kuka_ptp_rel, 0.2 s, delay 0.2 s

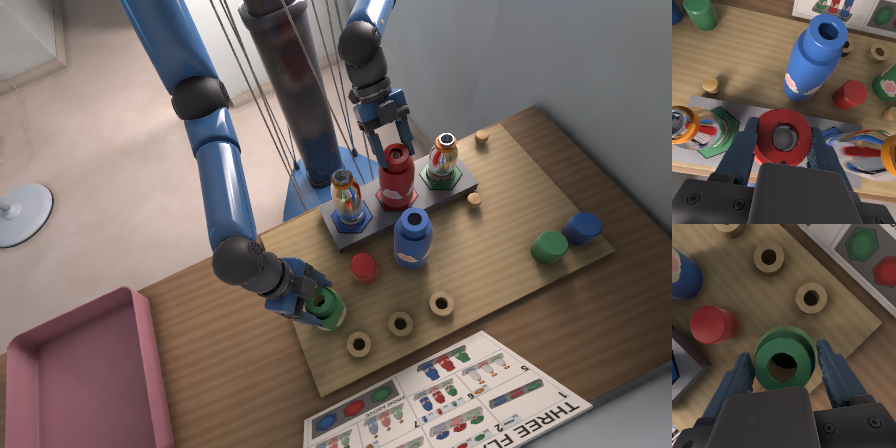R joints 7 22 68 21 -79 -63, 614 -205 140, 23 32 -92, 81 -59 0, 69. L joints -36 -16 119 -22 -72 37, 422 69 208, 62 0 -79, 0 -100 0, 52. Torso joints 841. Base. Camera 824 -145 829, -45 5 -89, 41 90 -15

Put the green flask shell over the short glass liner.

R: PTP_REL {A1 0.00, A2 0.05, A3 -0.11, A4 0.00, A5 0.04, A6 -0.01}
R: GRIP(46.9)
L: PTP_REL {A1 8.05, A2 -0.02, A3 0.05, A4 14.75, A5 0.46, A6 -23.87}
L: GRIP(47.1)
